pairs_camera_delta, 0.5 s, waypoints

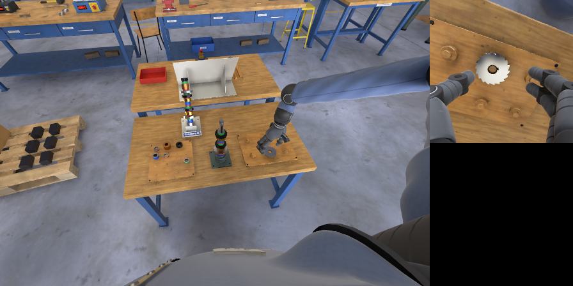R 315 23 1043, -1 61 79, -91 32 -26, 89, tips 0 -57 176, 15 55 178, -15 55 178. Base. Head -11 52. Camera 929, 0 -61 -79

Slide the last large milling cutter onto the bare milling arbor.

position x=+14 y=+0 z=+15 rotation rx=+0.8 ry=+0.4 rz=-0.1 grip=+1 thumb thumb_x=+0 thumb_y=+0 thumb_z=+0 index index_x=+0 index_y=+0 index_z=+0 middle middle_x=+0 middle_y=+0 middle_z=+0
